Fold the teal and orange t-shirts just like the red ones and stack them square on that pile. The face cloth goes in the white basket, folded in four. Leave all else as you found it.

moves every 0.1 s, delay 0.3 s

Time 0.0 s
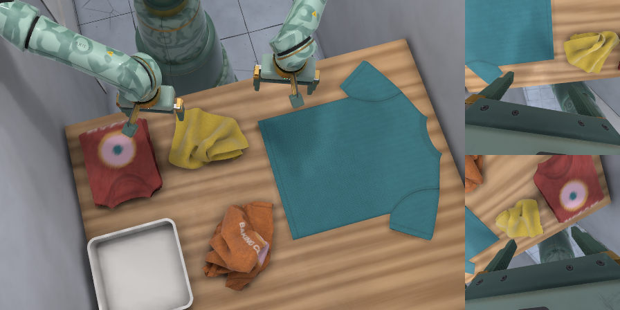C576 R458776344500600500400500509110e397690369 L531774358500600499400500509110e555711427

hold
B501503505
B502512517
L501500500 B504523534
B505533548
B506541559
B507546565
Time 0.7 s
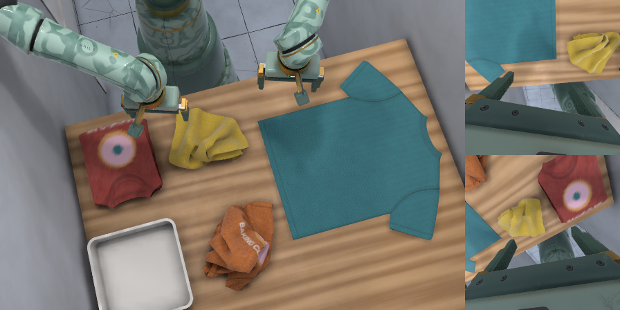C576 R463776344501600500400501506110e400690368 L536773359501600499400501506110e557711428

B507546566
B506542561
R498499501 B505536552
B504526538
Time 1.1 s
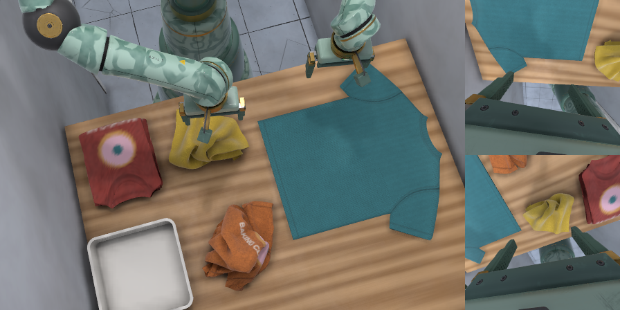C576 R496776342500600500401500488110e427691356 L565774370500600499401500488110e572711440

B503515521
hold
hold
hold
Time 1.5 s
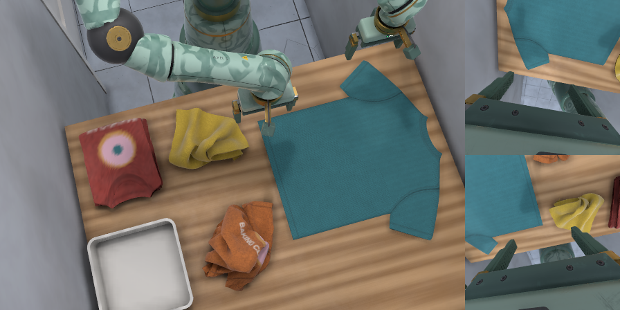C576 R521776346500600500403500475110e453690349 L586774382500600499403500475110e584711454

hold
hold
hold
hold
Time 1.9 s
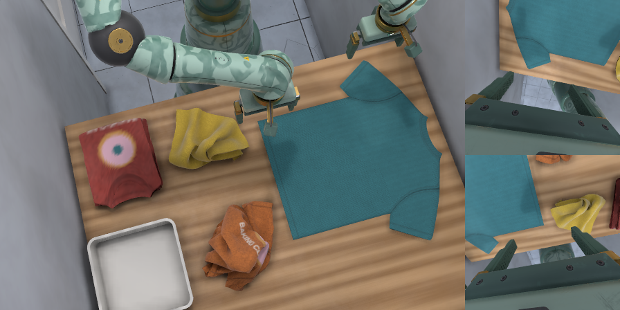C576 R521776345500600500403500475110e456690348 L586773382500600499403500475110e585711455

hold
R500501500 L500501500
R501506501e503500495 L500507500e505504500
R501513501e505503492 L500514500e509510500
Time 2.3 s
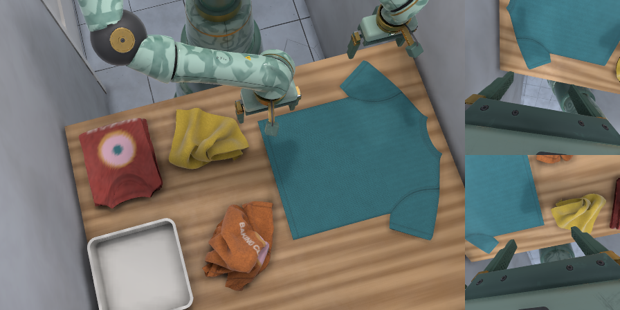C576 R522776345500600500403500475110e456690348 L586774382500600499403500475110e585711455

R500520500e505508492 L500520501e510516500
R499524499e506513495 L500524500e509518499
R499528500e506517498 L500527500e508519499
R500525500e505517498 L500525500e507519499
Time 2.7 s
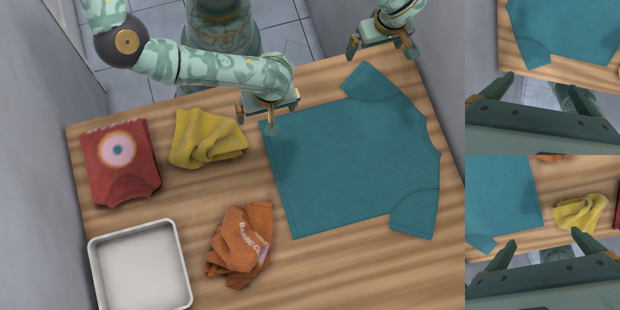C576 R522780346500600500403500475110e457691347 L586778382500600499403500475110e586713455

R500522501e504517497 L500522501e506519500
R500520500e502516496 L500520501e506518500
R500521500e503517497 L499521501e506519499
R500523500e503518497 L500523500e506519498
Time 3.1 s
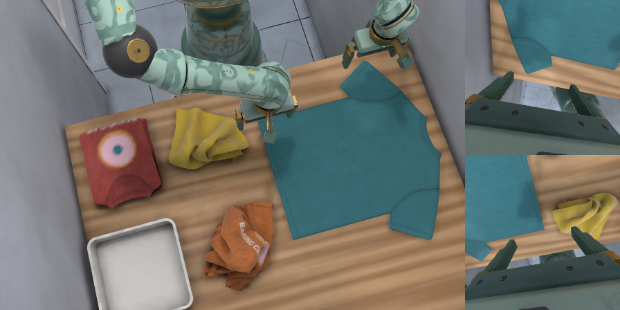C576 R522791345500600500403500475110e459698346 L586788382500600499403500475110e590721454

R500522500e503518497 L500523500e506519498
R500521500e502517496 L500521500e506518499
R500521500e503517497 L500520500e507518499
R500521501e503517496 L500521500e508517498
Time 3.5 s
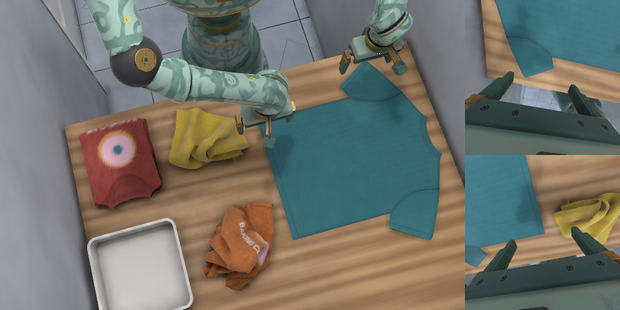C576 R521801346500600500403500475110e461705344 L586798382500600499403500475110e592729454

R500521500e503516496 L500521500e509517498
R500518500e503514494 L500518500e510516498
R500512500e502509493 L500512500e511512498
R500505500e503502495 L500505500e510504498
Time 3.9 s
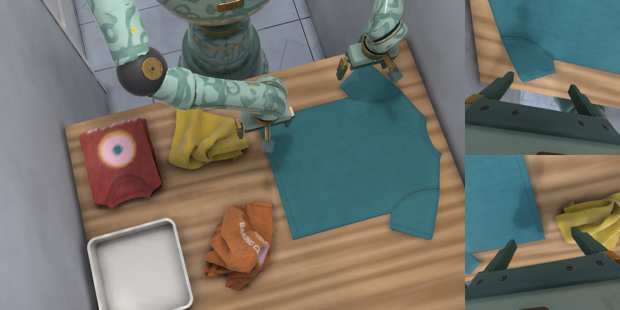C576 R522809346500600500403500475110e462712343 L586807382500600499403500475110e595736454

Le506499498
hold
hold
hold
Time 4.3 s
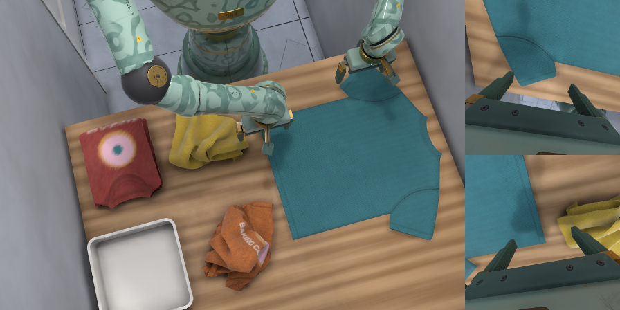C576 R522814345500600500403500475110e463716340 L586811382500600499403500475110e599741453

hold
L499500500e487508503
Le473516506
Le463521507
Le460521504
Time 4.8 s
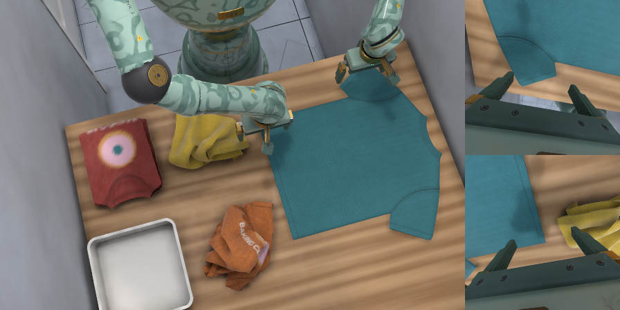C576 R522814345500600500403500475110e463716341 L586811382500600499403500475110e600741452

Le458519501
L500500500e457517498
Le461514496
hold
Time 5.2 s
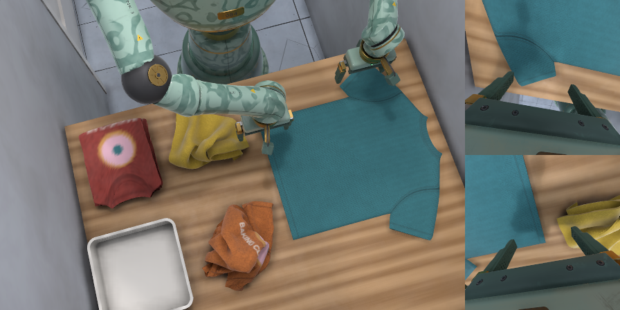C576 R522814346500600500403500475110e463716341 L586811382500600499403500475110e587748455

hold
hold
R500500501500504500497 L501501501500496500497
R500501501500509500500 L501502502500491500490
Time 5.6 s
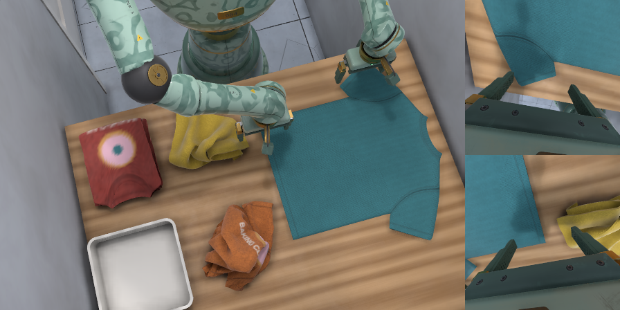C576 R521814345500600500403500475110e463716341 L586811382500600499403500475110e572753454

R500503502500514500492 L502504504500486500500
R501504503500517500487 L503505505500483500494
R501504503500519500500 L503505505500481500500
R501504503500520500494 L503505505500480499494
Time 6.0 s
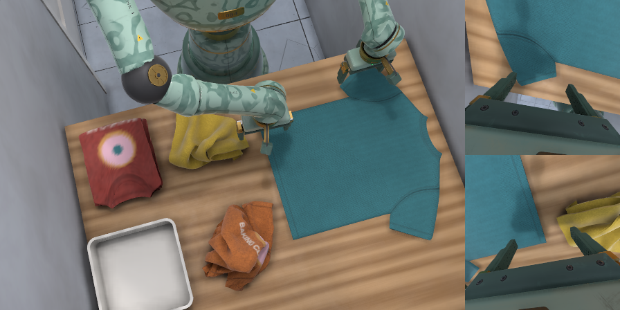C576 R522814346500600500402500481107e463716341 L586811383500600499405500469100e572753454

R501504503499520500500 L503505505500480500500
R501504503499519500493 L503505505500481500493
R501504504500519500500 L503505505500480500500
R501504503500519499494 L503505505501480499494
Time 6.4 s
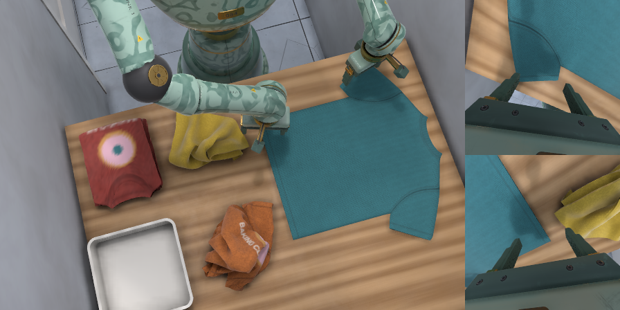C576 R522816347500600501400500507088e463719342 L588814385500600499416500445088e567754455

R501504503500520499500 L503505506501480500500
R501504503500520500494 L503505505500481500494
R501504503500520500500 L504505505500481500500
R501504503500519500493 L503505505500481499493
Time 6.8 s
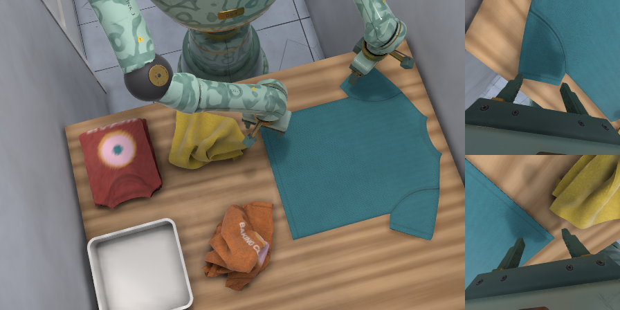C576 R523817348500600500406500535075e463721344 L589816387500600500436500424075e562755454

R501504503500519500500 L503505505500481499500
R501504503499519500494 L503505505500480500494
R501504503499520500500 L503505505500480500500
R501504504500519500493 L503505505500481500493
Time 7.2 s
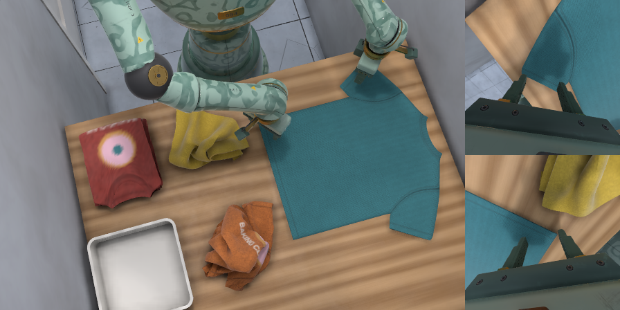C576 R523819349500600500420500560062e463724346 L591818389500600500459500409062e557756453

R501504503500519500500 L503505505500481500500
R501504503500519500494 L503505505501480500494
R501504503500520500500 L503505505501480500500
R501504503500519500497 L504505505500481499497
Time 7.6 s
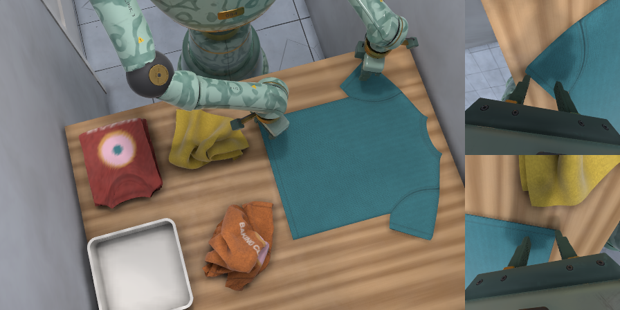C576 R524821350500600500440500580049e463727348 L592820391500600500487500401049e553756451

R501503503500515500500 L503504504500485499500
R501502502499511500500 L502503503500489500500
R500501501499506500500 L501501502500494500500
L500500500
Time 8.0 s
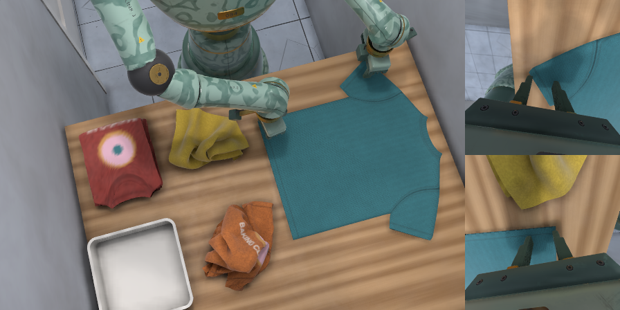C576 R524823351500600500462500592040e463729350 L593822392500600500512500401040e549757449

hold
hold
R498503500 L502503501
R497506500 L504506503
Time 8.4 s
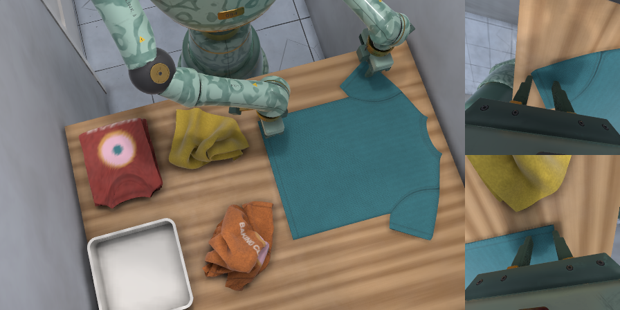C576 R524823352500600500475500597040e463730351 L594824393500600500525500403040e547757448

R496508501 L505507503
R497507501 L504506503
L503504502
R499501500
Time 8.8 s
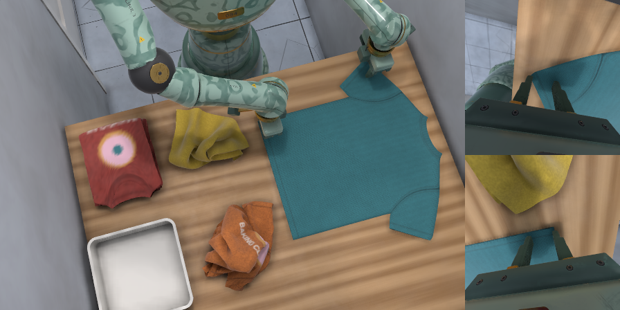C576 R524825352500600500474500597040e463731352 L595825394500600500525500403040e548757448

hold
hold
R500500500
R500501500 L500501500
R500502501 L500502500
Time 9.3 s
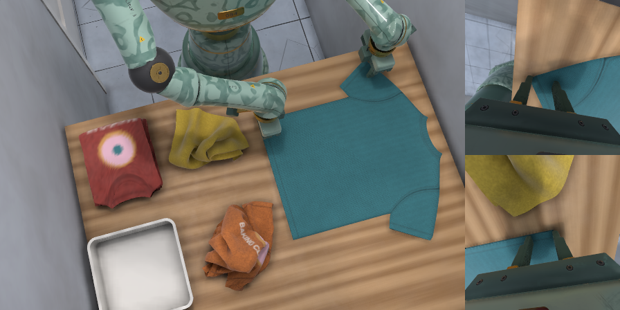C576 R523827352500600500474500597040e462732352 L596827395500600500525500403040e550757448

R500503501 L500503500
R500503500 L500503500
R500502500
R500502500
R500503500
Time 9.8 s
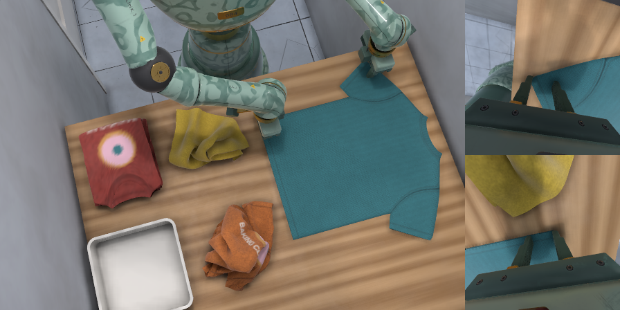C576 R523828352500600500474500597040e463732353 L596827395500600500525500403040e550757448

hold
R500502500
R500502500501500500493 L500503500501500500493
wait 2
L499502501
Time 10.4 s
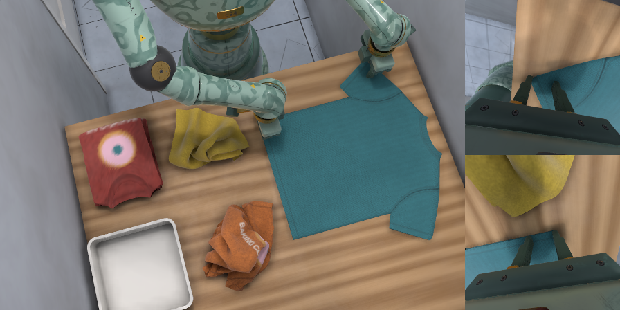C576 R523828352500600499474501597040e463732353 L596827395500600500525500403040e550757448

R499502501500500500494 L499502501500500500494
hold
hold
hold
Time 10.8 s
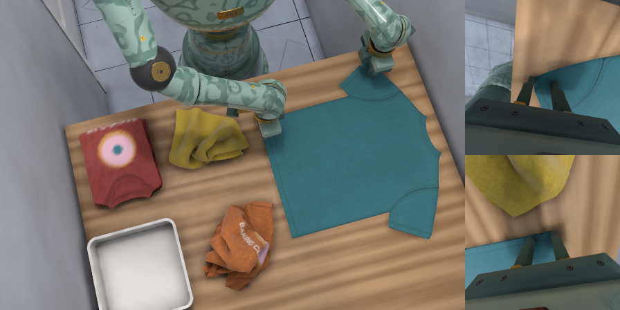C576 R523828352500600500474500597033e463732353 L596827394500600500525500403033e550757448

R499502501501500500494 L500503501501500501494
hold
L500502501
R500503500 L500502501500499500500
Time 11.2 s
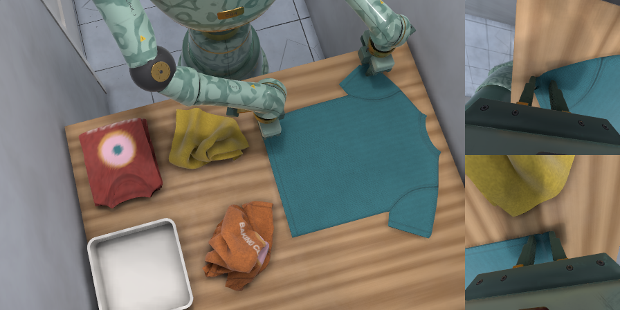C576 R523828352500600499474501597022e463732353 L596827394500600500525500403022e550757448

R499503500500501500494 L499502501500499500494
R499502501 L499503501
R499502501
hold
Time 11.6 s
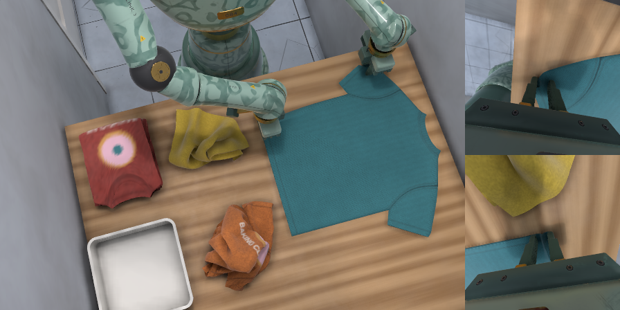C576 R523828352500600500474500597016e463732353 L596827394500600500525500403016e550757448

R499502501501500500494 L500502501501500500494
hold
R499503500
L499502500500500500500
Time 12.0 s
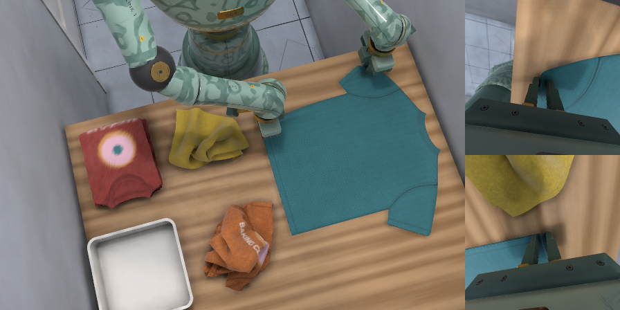C576 R523828352500600499475501597011e463732353 L596827394500600500526500403010e550757448

R499502500500500501497 L499503500500500500497
hold
L500502501
hold
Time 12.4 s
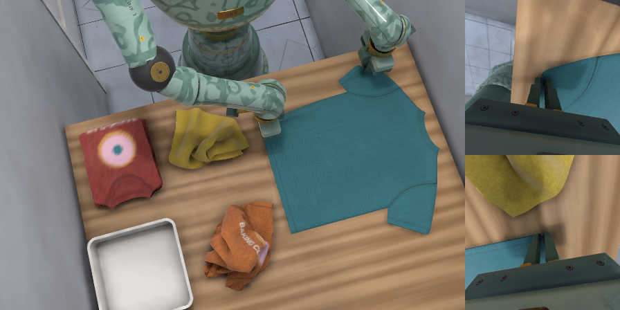C576 R523828352500600500475500597007e463732353 L596827394500600500526500403006e550757448

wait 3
R499503500
L500503501
R499502500
hold
L500502501
hold
hold
R499503500
hold
R499502500 L500503501
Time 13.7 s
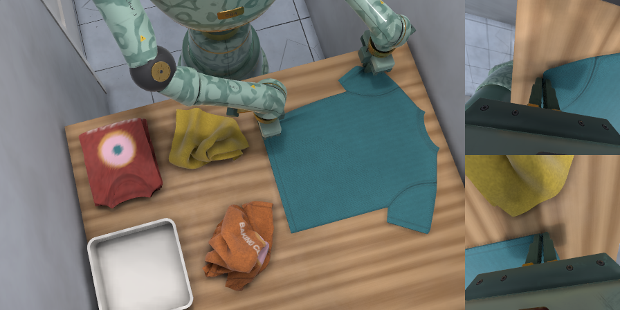C576 R523828352500600500475500597006e463732353 L596827394500600500525500403006e550757448

hold
hold
L500502501
hold
R499503500
hold
R499502500 L500503501
hold
hold
L500502501
R499503500
hold
hold
R499502500 L500503501
hold
hold
L500502501
hold
R499503500
hold
R499502500 L500503501
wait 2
L500502501
hold
R499503500
hold
R499502500 L500503501
hold
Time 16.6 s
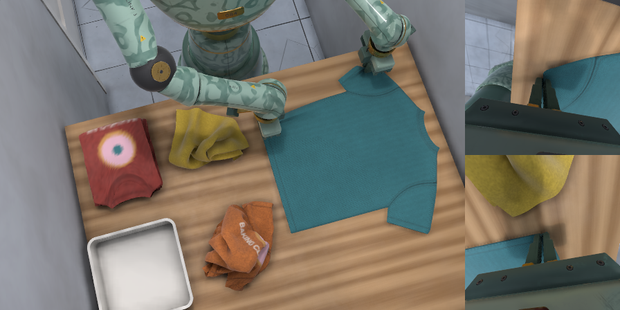C576 R523828352500600500475500597006e463732353 L596827394500600500525500403006e550757448

hold
hold
R499503500 L500502501
hold
hold
R499502500
L500503501
hold
hold
L500502501
R499503500
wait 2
R498498502 L498497503
R497494506 L497492507
R495493510 L496490511
R494494514 L494492515
R494496517 L493494518
R493498520 L493496520
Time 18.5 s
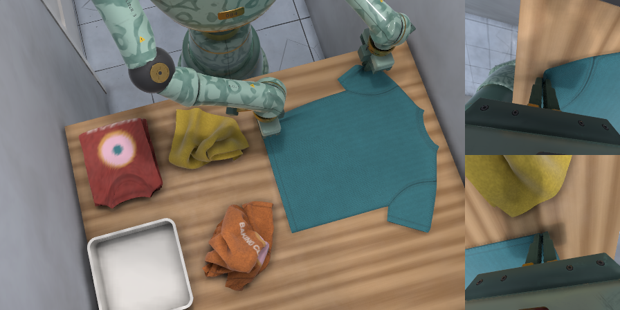C576 R523827353500600500475500597006e462732352 L596826395500600500526500403006e548757449

R493499522 L493497521
R493499523 L493497523
R492499524 L492497525
R491500527 L492498526
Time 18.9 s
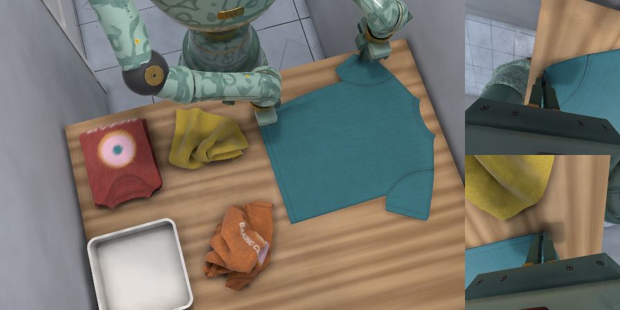C576 R521825359500600500475500597006e459732351 L594823402500600500526500403006e544755455

R492500529e500501501 L491499528
R492500529e503500501 L492499528
R493500525e502501501 L493500525
R494500520e500502503 L495500519
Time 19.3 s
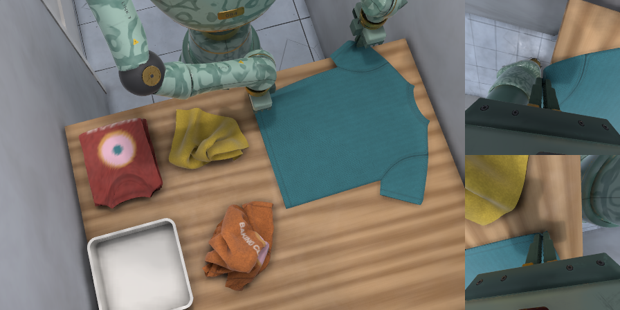C576 R517825370500600500475500597006e457733352 L591822413500600500526500403006e540752463

R496500511 L496500511
hold
R500500500
hold
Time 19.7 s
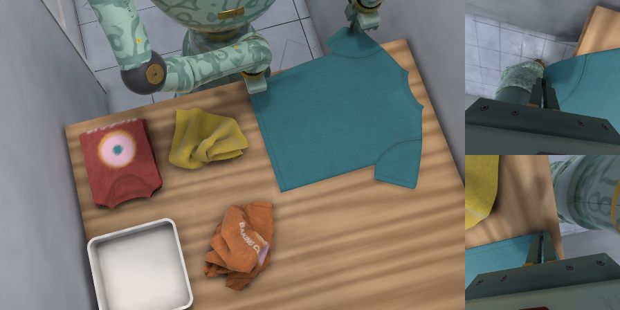C576 R514825381500600500475500597006e458734352 L588822423500600500525500403006e537748471

hold
hold
R500498500 L501492498
R500496499 L502484496e502500502
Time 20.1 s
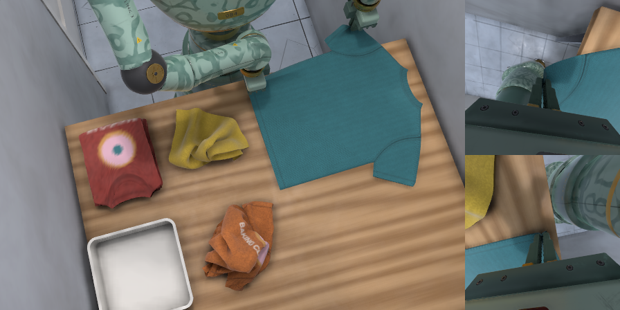C576 R514825382500600500475500597006e458734353 L587822424500600500525500403006e536747472

R501495497 L503476491e510499507
R501494496 L504472487e513501504
R502493495 L506472482e510506492
R502494493 L507476476
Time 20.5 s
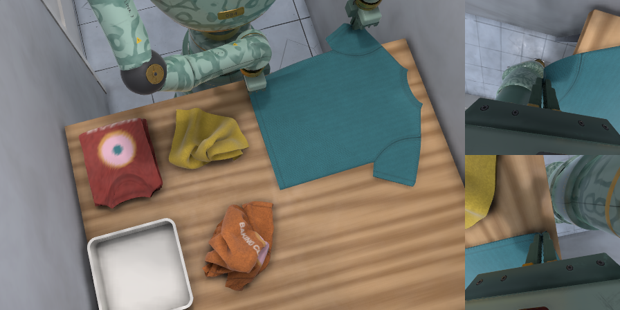C576 R514824381500600500475500597006e458733352 L588818423500600500526500403006e536747472

R503495491 L508480471
R503496490 L509484469
R503497490 L510488468
R503497490 L510492467
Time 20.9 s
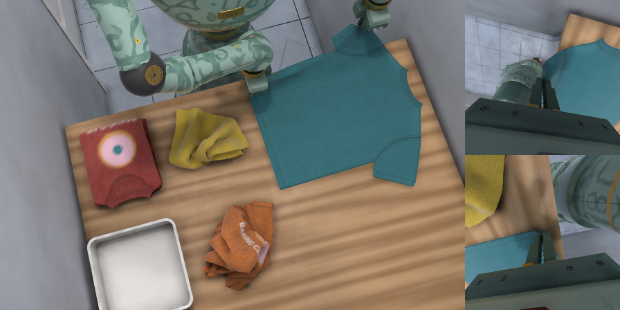C576 R515821379500600500475500597006e458732350 L590807414500600500525500403006e541749469

R503498490 L510494466
R503498490 L510496466e515508468
R503499490 L511500465e517506471
R503500490 L511503466e518505473
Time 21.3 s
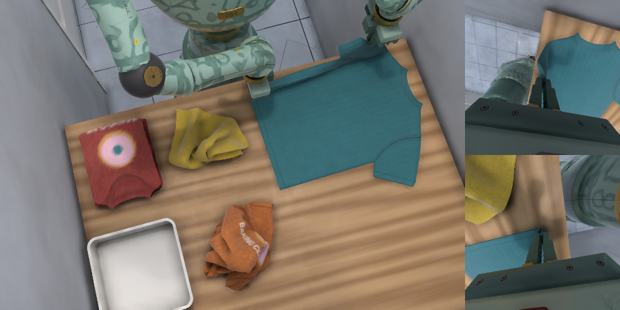C576 R516820375500600500475500597006e458730349 L594803402500600500526500403006e544755455

R503501491 L510506466
R503501490 L510508467
R503501490 L510512468
R503502491 L509515470
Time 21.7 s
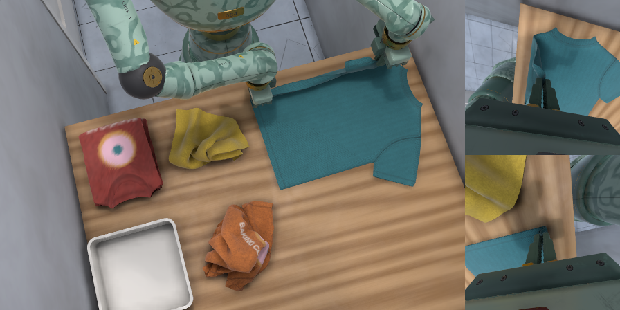C576 R518820371499600500475500597006e458729348 L598803386500600501526501403006e551758442

R503504492 L508519473
R503504493 L507522475
R502505494 L506526480
R501505496 L505528485
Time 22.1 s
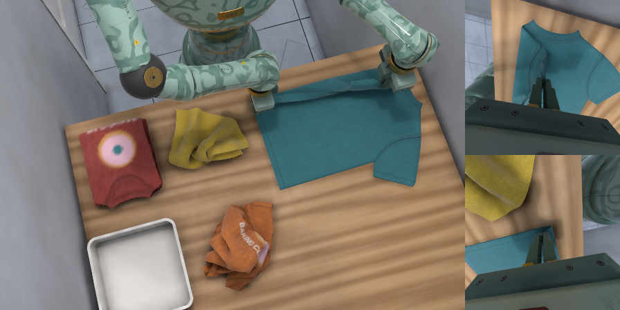C576 R519821366499600500475500597006e459729348 L602808373500600501526501403006e558758432

R501505498 L503526491
R501504499 L502520495
L500512499
hold
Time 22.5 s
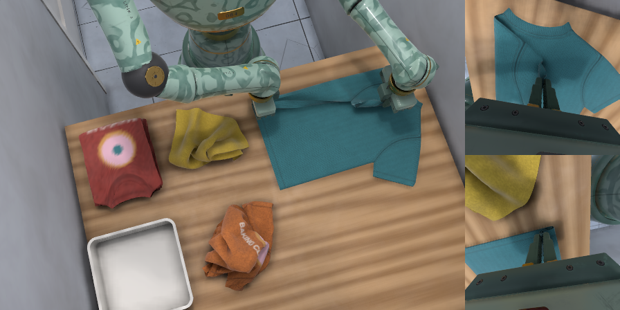C576 R519823364499600500475500597006e460730349 L604818366500600501526501403006e565757426

hold
hold
hold
R500500500500500500506 L500500501500500500503
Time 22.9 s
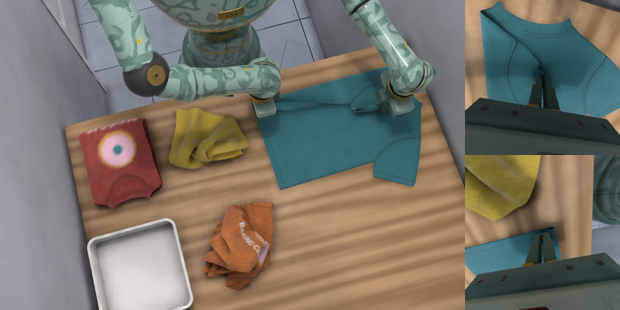C576 R520824364500600500475500597006e460730350 L604824364500600501526501403006e567756425

R500501500500500500515 L499500502500500500515
R500501500 L499500502
R500501499500500499509 L499501502500500500510
R500501498
R501501497500500500500 L500500498
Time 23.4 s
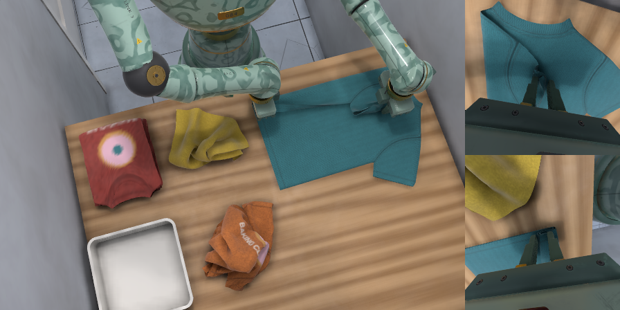C576 R520824364500600500475500597021e460730350 L604824365500600500526500403021e567757425

R503500490 L502499490
R506499484 L503500482
R506499479 L505500479e511494482
R506499480 L505499480
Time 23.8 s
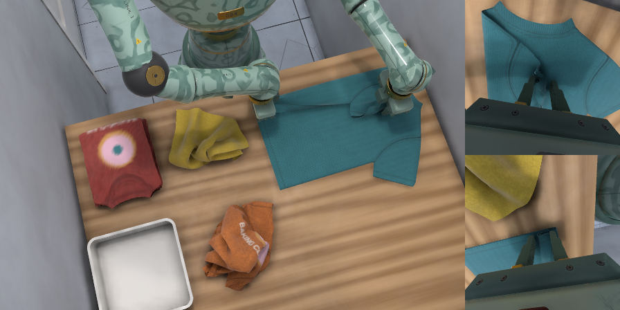C576 R520825363500600500475500597030e460731350 L604824365500600501526500403031e566757425

R506498481 L505498481
R506498483 L505497482
R505496482 L505495482
R505492483 L505492482
